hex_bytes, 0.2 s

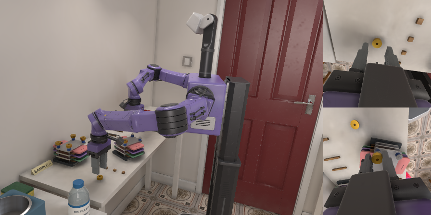R -121 436 1165, 0 100 0, 92 0 -38, 25. L -223 512 859, 0 100 0, 37 0 93, 40. Base. Camera 566, 2 27 96, 100 -6 0

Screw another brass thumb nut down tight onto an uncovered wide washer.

800800800800800800CAA800800800800800800940800800800
